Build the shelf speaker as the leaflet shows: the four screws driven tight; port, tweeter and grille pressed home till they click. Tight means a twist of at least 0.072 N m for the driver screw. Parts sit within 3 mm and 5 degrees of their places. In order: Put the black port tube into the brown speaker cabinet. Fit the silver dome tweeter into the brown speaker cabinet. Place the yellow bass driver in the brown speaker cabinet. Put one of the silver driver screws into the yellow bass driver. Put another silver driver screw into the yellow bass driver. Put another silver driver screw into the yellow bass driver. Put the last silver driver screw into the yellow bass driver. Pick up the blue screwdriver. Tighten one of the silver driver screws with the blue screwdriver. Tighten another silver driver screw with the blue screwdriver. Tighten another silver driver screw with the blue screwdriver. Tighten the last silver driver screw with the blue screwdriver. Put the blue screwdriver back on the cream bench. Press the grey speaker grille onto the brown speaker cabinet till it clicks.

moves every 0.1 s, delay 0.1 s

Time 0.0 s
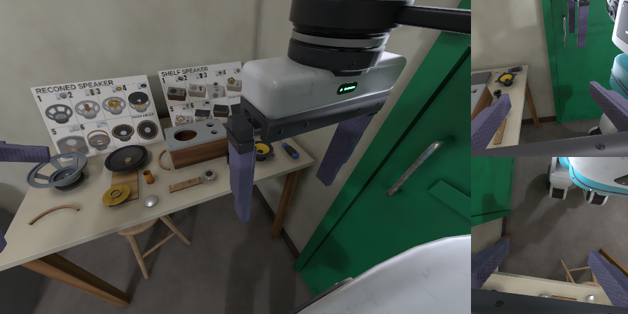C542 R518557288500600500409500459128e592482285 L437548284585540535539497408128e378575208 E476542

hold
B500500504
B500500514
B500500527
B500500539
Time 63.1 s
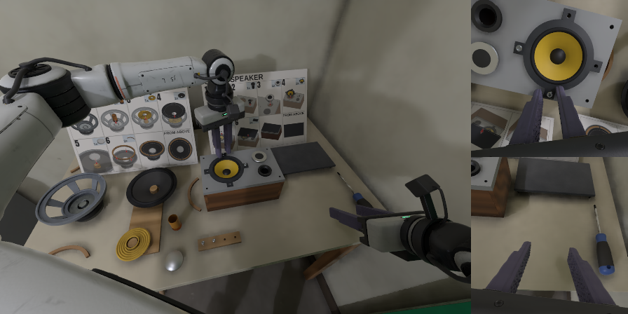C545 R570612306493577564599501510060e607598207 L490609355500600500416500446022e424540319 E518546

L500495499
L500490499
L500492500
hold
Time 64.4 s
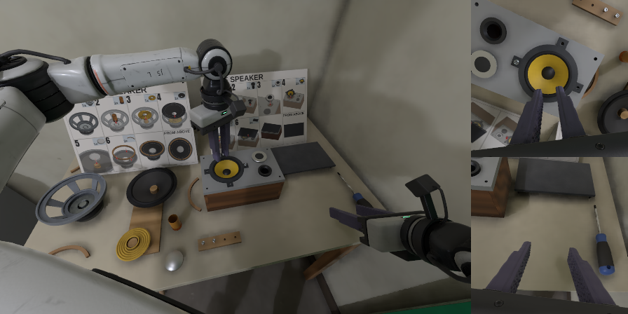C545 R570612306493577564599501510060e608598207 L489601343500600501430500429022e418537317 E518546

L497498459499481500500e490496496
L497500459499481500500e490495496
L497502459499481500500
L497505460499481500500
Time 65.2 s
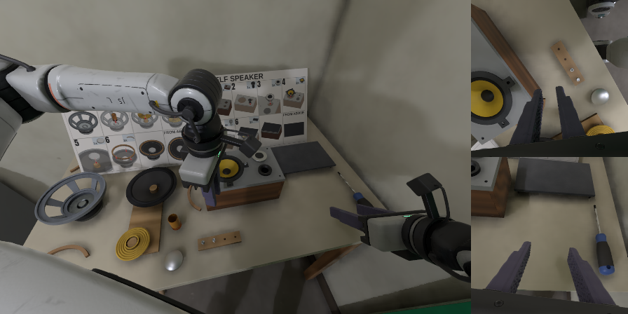C545 R570611306493577564599501510060e608598208 L486604308500600501480501402022e411536315 E518546

L499535479499482500500
L499536482499481500500
L499534486500483499500
L499530490500485499500e501515499
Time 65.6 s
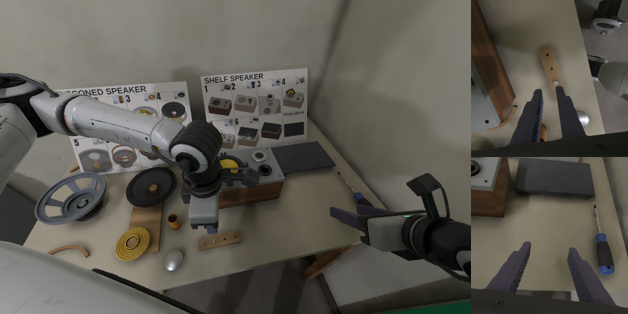C545 R570611306493577564599501510060e608598208 L485619298499600499509499400022e413544315 E518546

L499524494500489500500
L500517498500492500500
L500509500
L500502500500499500500
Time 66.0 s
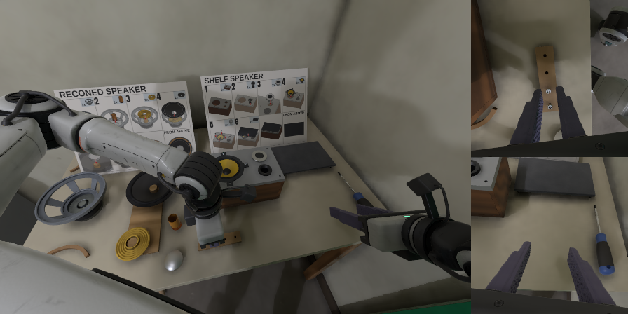C545 R570611306493577564599501510060e608598208 L485630295500600500527500404022e414550315 E518546

L500500500
hold
hold
L500504501
L500507502
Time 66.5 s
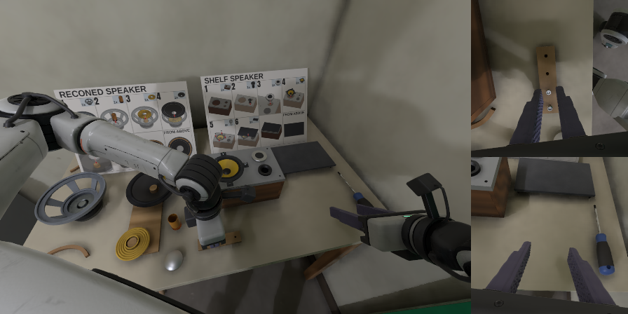C545 R570611306493577564599501510060e608598208 L485630295500600500527500404022e414550315 E518546

L500506501
L500504500501500499500
L500502500
L500501500500500500500
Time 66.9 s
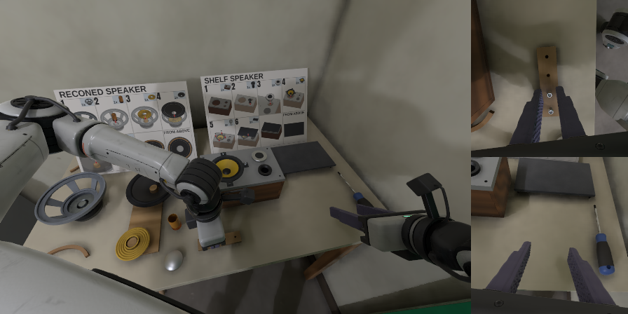C545 R570611306493577564599501510060e608598208 L485633295500600500527500404022e413552315 E518546

hold
L500500500500500500478
hold
hold
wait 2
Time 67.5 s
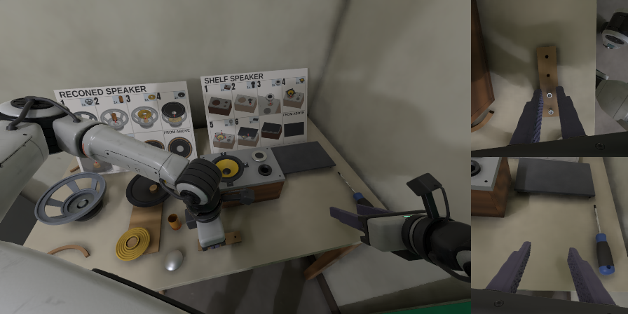C545 R570611306493577564599501510060e608598208 L485633295500600500527500404022e413552315 E518546

hold
hold
hold
L500495501500499500500
L500486502500496500500
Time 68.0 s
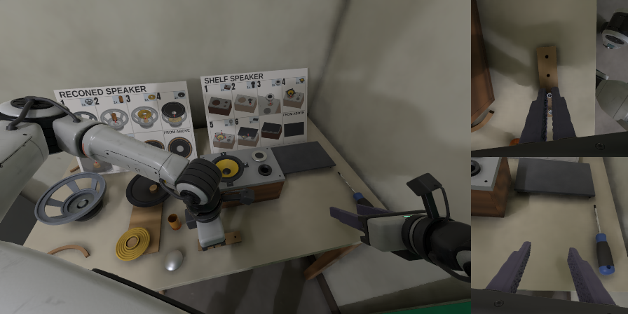C545 R570611306493577564599501510060e608598208 L485633295500600500528500404008e413552315 E518546

L499479504500491500500
L499476508500485500500
L498475510500482500500
L498474512500482501500
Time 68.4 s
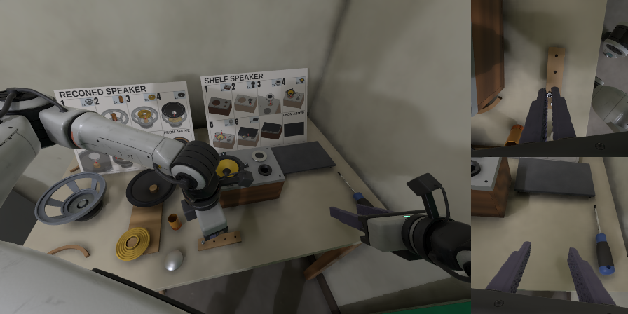C545 R570611306493577564599501510060e608598208 L485623298501600500544500410008e412548314 E518546

L498474513499482501500
L498475513499481500500e495484499
Re500500500 L498476514500481500500
L498476515500481500500
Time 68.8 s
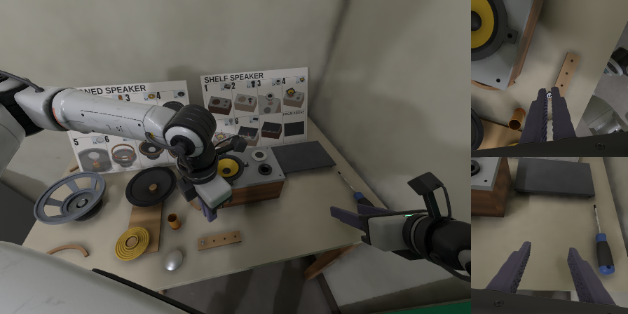C545 R570610306493577564599501510060e608597208 L484611303500600500567500426008e409541314 E518546

L497478518500481500500
L496481520500482500500
L496484523500482500500
L496488525501481501500
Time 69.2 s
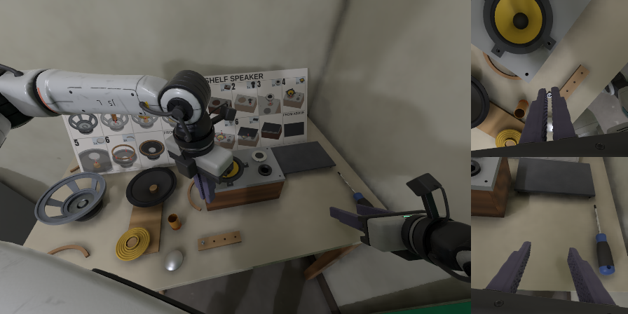C545 R570611306493577564599501510060e608598208 L482603312501600500586499448008e407537313 E518546

L496492526501481501500
L496495528500482500500
L495497529500482500500
L495500528501481500500
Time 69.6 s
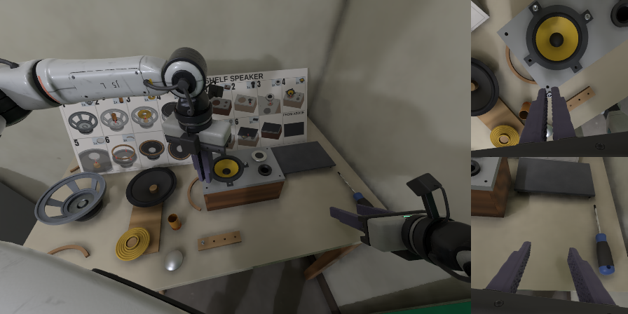C545 R570611306493577564599501510060e608598208 L480599324500600499597500475008e406535312 E518546

L496503528501481500500
L496505527501482500500
L497508521501484500500
L498512511500487500500
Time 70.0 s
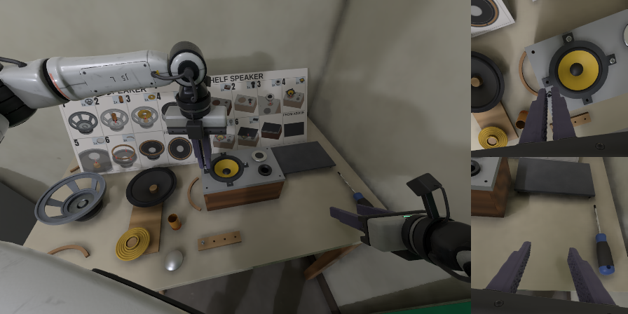C545 R570611306493577564599501510060e608598208 L478601336500600500600500503008e407536312 E518546

L499511504500491500500
hold
hold
hold
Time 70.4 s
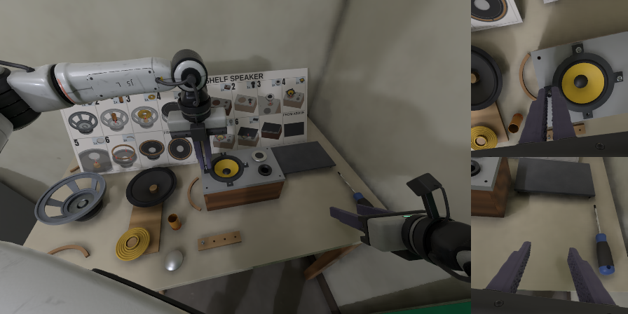C545 R570611306493577564599501510060e608598208 L478604337500600500599500514008e407538313 E518546

L500502500
L500503499
L500504499
L500505500
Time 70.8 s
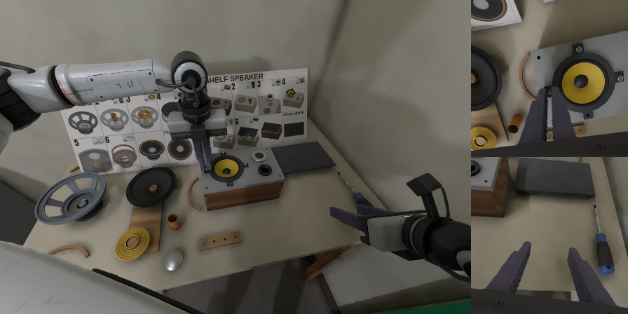C545 R570611306493577564599501510060e608598208 L478605337500600500599500514008e407538313 E518546

L500505500
L500504500
L500504500
L500504500
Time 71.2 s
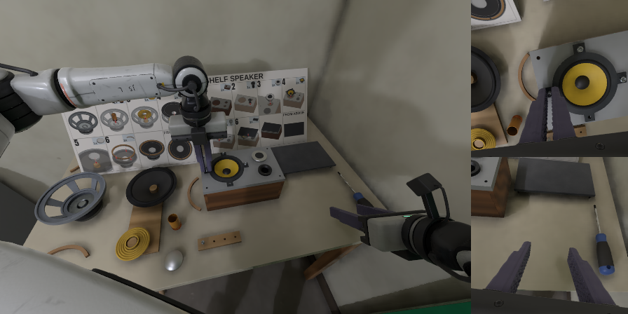C545 R570611306493577564599501510060e608598208 L478607337500600500599500514008e407539313 E518546

L500503500
hold
hold
L500501500500523500500
L500501500500546500500
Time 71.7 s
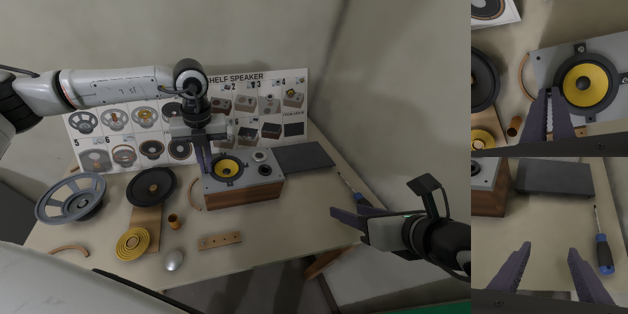C545 R570611306493577564599501510060e608598208 L478608337500600500599500514008e407539313 E518546

L500501500500553500500
L500501500500553500500
L500501500500553500500e500498501
L500501500500553500500
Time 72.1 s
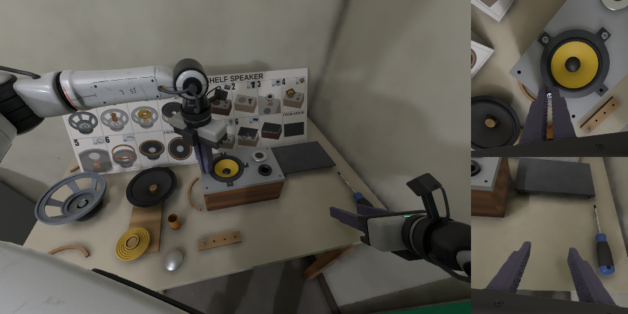C545 R570611306493577564599501510060e608598208 L478608337500600500582500443008e407540313 E518546

L500501500500554500500
L500501500500554500500
L500501500500554500500
L500501500500553500500
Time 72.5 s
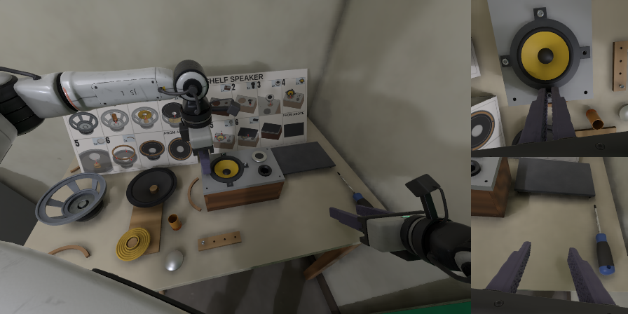C545 R570612306493577564599501510060e608598207 L478609337500600500514500401008e407540313 E518546

L500501500500553500500e500498501
L500501500500554500500
L500501500500554500500
L500501500500550500515
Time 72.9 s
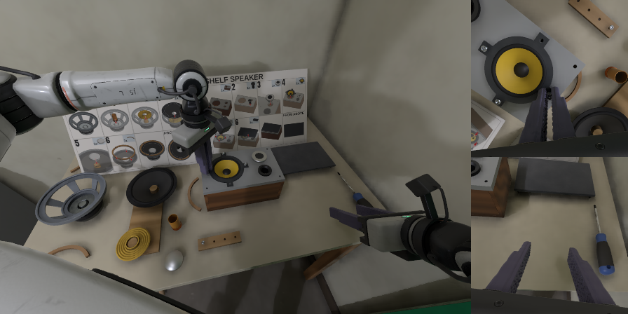C545 R570612306493577564599501510060e608598207 L478609337500600500437500422008e407540313 E518546

L500501500500531501514
hold
L500501500500501500500
L500500500
